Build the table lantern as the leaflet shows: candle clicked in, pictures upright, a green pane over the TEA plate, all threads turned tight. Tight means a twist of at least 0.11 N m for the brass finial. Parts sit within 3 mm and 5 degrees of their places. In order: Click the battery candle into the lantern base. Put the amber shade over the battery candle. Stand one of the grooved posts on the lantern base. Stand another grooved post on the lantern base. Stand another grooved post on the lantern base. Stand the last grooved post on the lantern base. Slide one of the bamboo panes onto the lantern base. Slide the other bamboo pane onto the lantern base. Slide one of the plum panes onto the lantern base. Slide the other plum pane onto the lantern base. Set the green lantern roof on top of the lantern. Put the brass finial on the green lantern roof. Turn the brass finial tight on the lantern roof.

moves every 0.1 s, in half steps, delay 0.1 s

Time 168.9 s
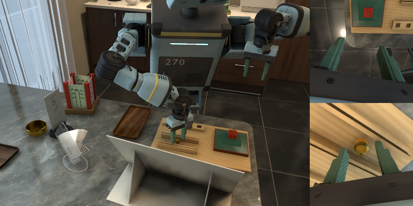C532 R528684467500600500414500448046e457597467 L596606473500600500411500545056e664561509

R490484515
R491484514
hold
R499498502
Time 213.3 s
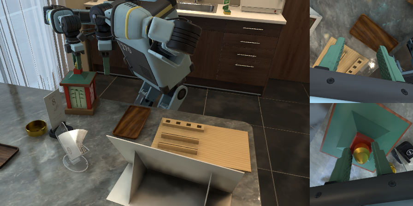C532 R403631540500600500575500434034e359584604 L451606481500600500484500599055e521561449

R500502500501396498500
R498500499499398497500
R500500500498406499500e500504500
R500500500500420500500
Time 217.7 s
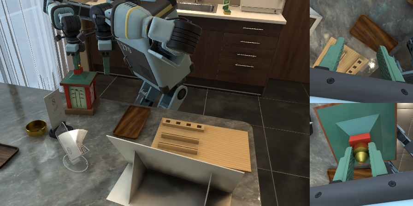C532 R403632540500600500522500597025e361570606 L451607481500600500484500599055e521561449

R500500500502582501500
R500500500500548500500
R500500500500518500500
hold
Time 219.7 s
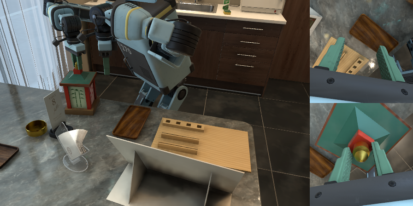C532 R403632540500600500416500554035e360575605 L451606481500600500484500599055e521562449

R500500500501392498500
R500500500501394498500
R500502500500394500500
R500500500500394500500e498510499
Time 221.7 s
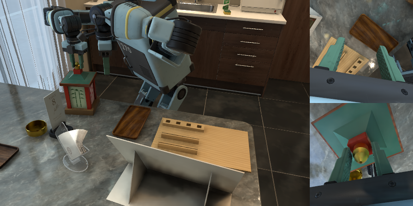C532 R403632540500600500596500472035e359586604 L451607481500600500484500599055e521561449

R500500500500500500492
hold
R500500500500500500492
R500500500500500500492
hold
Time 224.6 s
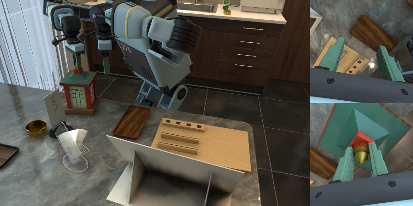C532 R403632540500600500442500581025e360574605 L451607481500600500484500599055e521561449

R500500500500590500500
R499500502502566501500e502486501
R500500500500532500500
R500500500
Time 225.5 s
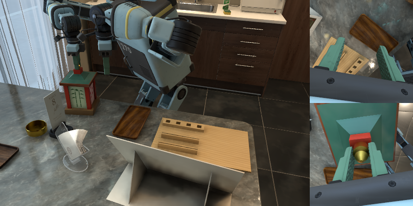C532 R403632540500600500502500600025e361571606 L451607481500600500484500599055e521561449

R500500500500564500500e504486502
R499500502500542500500
hold
R500500500500504500500
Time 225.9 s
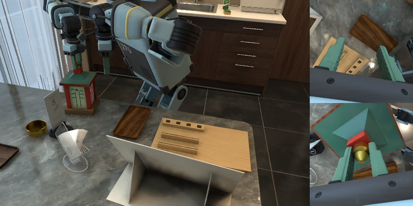C532 R403632540500600500543500590026e362569606 L451607481500600500484500599055e521561449

hold
hold
R500500500500502500510
R500500500500502500509
hold
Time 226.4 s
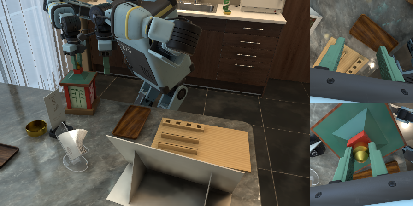C532 R403632540500600500544500590034e361569606 L451607481500600500484500599055e521561449

hold
R500500500500494500500
R500500500500470500500
R500500500500440500500
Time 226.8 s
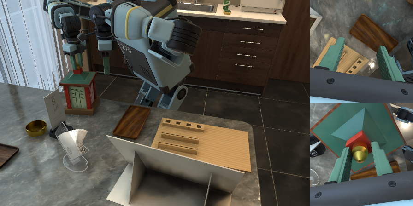C532 R403632540500600500540500592034e361569606 L451607481500600500484500599055e521561449

R500500500500416500500
R500500500500404500500e496510498
R500500500500406500500
R500500500500418500500
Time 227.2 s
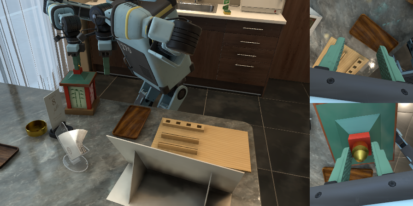C532 R403632540500600500486500599034e361572605 L451607481500600500484500599055e521561449

R500500500500450500500
hold
hold
hold
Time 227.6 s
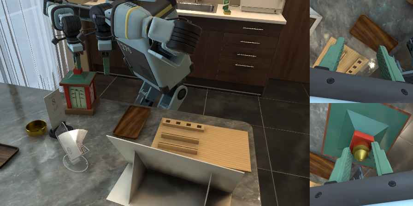C532 R403632540500600500449500586034e360574605 L451607481500600500484500599055e521561449

R500500500500500500492
hold
R500500500500500500492
hold
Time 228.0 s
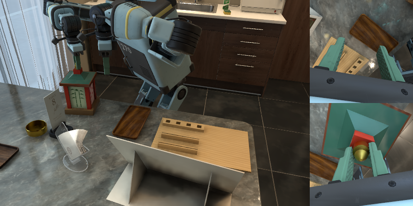C532 R403632540500600500449500586025e360574605 L451607481500600500484500599055e521561449

hold
hold
R500500500500514500492
R500500500500540500500
R500500500500560500500e502488501
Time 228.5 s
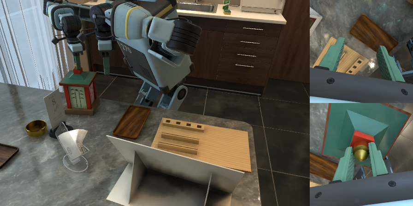C532 R403632540500600500461500592026e360573605 L451607481500600500484500599055e521561449

R500500500500568500500
R499500502502554501500
R499500502502528501500
hold
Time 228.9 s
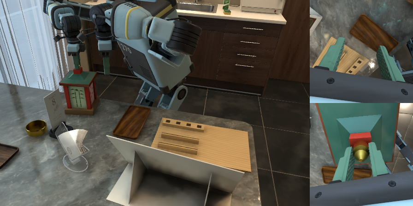C532 R403632540500600500496500600025e361571605 L451607481500600500484500599055e521561449

hold
R500500500500500500510
R500500500500500500509
hold
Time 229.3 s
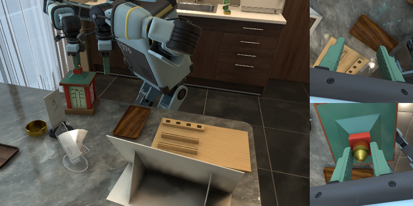C532 R403632540500600500497500600034e361571605 L451607481500600500484500599055e521561449

hold
R500500500500494500500
R500500500500470500500
R500500500500444500500
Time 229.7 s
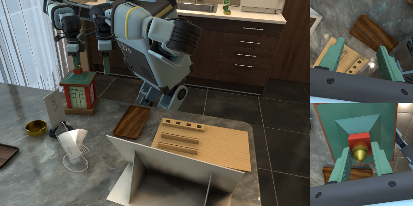C532 R403632540500600500487500599034e361572605 L451607481500600500484500599055e521561449

R500500500500420500500e498508499
R500500500501406498500
R500500500501402498500
R500502500500402500500e499510497
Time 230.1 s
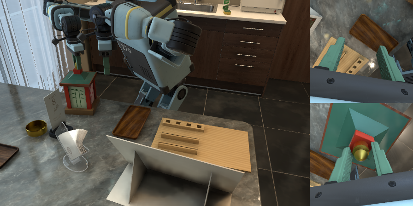C532 R403632540501600500429500570034e360575605 L451607481500600500484500599055e521561449

R500502500500402500500
R500500500500400500500
R500500500500400500500
R500500500500400500500e498510499
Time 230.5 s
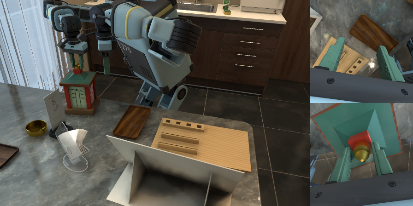C532 R403632540500600500400500503034e360578605 L451607481500600500484500599055e521561449

R500500500500402500500
R500500500501402498500
R500500500501400498500e498510499
R500500500500402500500
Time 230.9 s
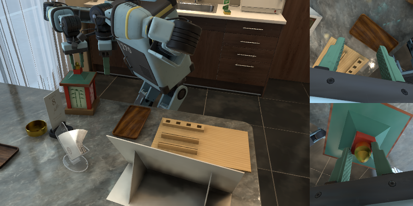C532 R403632540500600501425501434034e359580604 L451607481500600500484500599055e521561449

R500500500500410500500
R500500500500422500500
R500500500500452500500
R500500500e499498502
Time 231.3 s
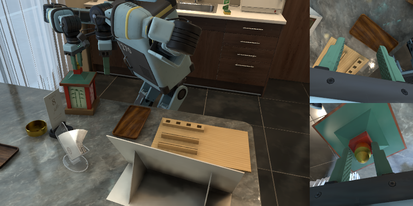C532 R403632540500600501469501405034e359582604 L451606481500600500484500599055e521561449

Re502490501
hold
hold
hold
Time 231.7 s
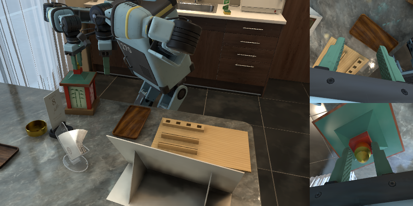C532 R403632540500600501471501404034e359581604 L451607481500600500484500599055e521561449

hold
R500500500500500500492
R500500500
R500500500500500500492
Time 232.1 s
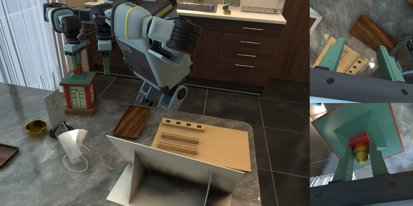C532 R403632540500600501471501404026e359581604 L451607481500600500484500599055e521561449

hold
R500500500500500500492
hold
R500500500500516500500
R500500500500544500500
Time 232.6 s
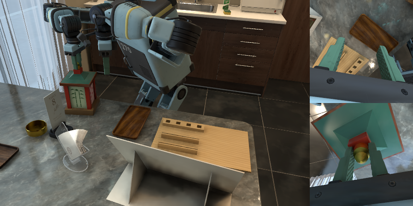C532 R403632540500600500467500406025e359581604 L451607481500600500484500599055e521561449

R500500500500570500500
R499500502500588500500
R501500503500596500500e501486503
R502500501500600500500
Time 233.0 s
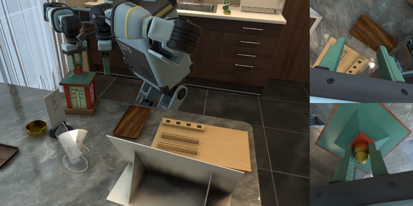C532 R403632540500600500425500434026e359581605 L451607481500600500484500599055e521561449

R500500500500600500500
R500500500500600500500e501488503
R500500500500602500500
R500500500500602500500
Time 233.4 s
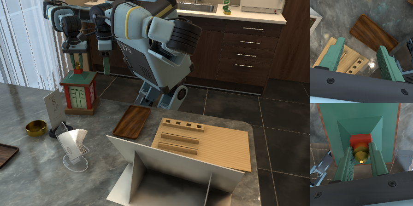C532 R403632540500600500401500511025e360577605 L451606481500600500484500599055e521561449

R500500500500602500500e504482500
R500500500500600500500
R500500500500600500500
R500500500500600500500
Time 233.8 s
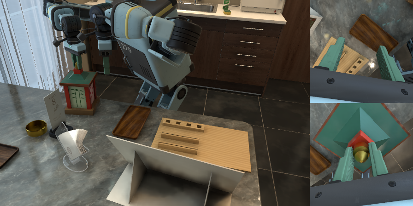C532 R403632540500600500435500576025e360574605 L451607481500600500484500599055e521561449

R500500500500596500500e504480500
R500500500500588500500
R500500500502566501500
R499498502502532501500
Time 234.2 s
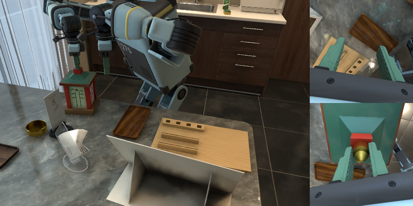C532 R403632540500600500491500600026e361571605 L451607481500600500484500599055e521561449

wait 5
R500498500
hold
hold
R500498500500500500510
R500498500500500500509
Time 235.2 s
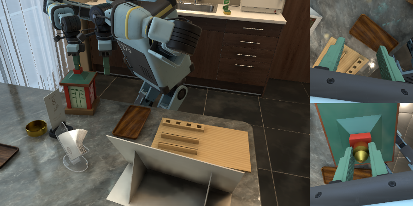C532 R403632540500600501494500600025e361571605 L451607481500600500484500599055e521561449

hold
hold
R500500500500486500500
R500500500500458500500
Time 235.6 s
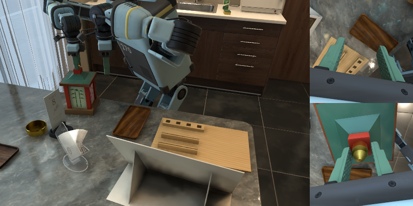C532 R403632540500600500493500600034e361571605 L451607481500600500484500599055e521561449

R500500500500430500500
R500500500500412500500
R500500500500406500500e498508499
R500500500500404500500
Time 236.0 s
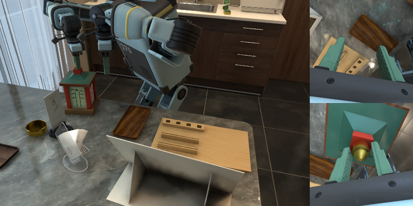C532 R403632540500600500442500582034e360574605 L451607481500600500484500599055e521561449

R500500500500402500500
R500502500501400498500
R500502500501402498500e498510499
R500500500500402500500
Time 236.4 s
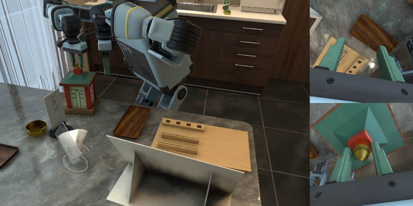C532 R403632540500600501402500521034e360577605 L451607481500600500484500599055e521561449

R500498500500402500500
R500500500500402500500
R501500498498402499500e497512501
R500500500500400500500
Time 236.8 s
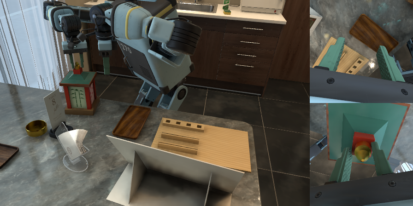C532 R403632540500600500414500449034e359580605 L451607481500600500484500599055e521561449

R500500500500406500500
R500500500500414500500e501504498
R500502500500438500500
R500500500500470500500
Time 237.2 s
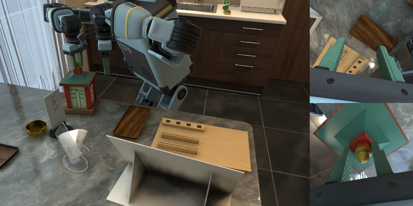C532 R403632540500600500459500409034e359582604 L451606481500600500484500599055e521561449

hold
hold
hold
R500500500500502500492
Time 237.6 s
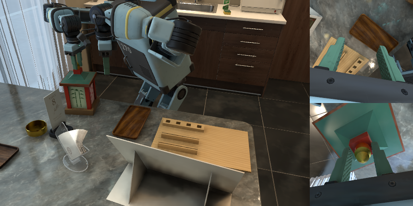C532 R403632540500600500471500404034e359582604 L451607481500600500484500599055e521561449

hold
R500500500500500500492
hold
R500500500500500500492
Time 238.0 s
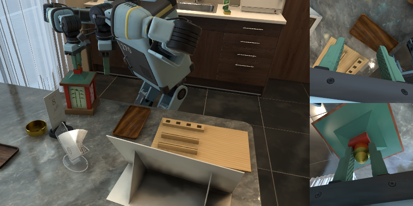C532 R403632540500600500471500404025e359582604 L451607481500600500484500599055e521561449

hold
R500500500500516500500
R500500500500544500500
R500500500500570500500
R499500502500588500500e501488503
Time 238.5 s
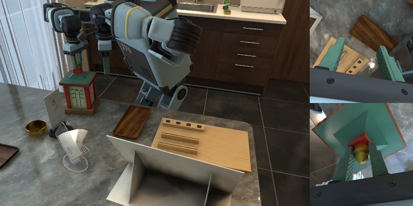C532 R403632540500600500451500413026e359581604 L451607481500600500484500599055e521561449

R501500503502596501500
R502500501500600500500
R500500500500602500500e502488501
R499500502501600498500
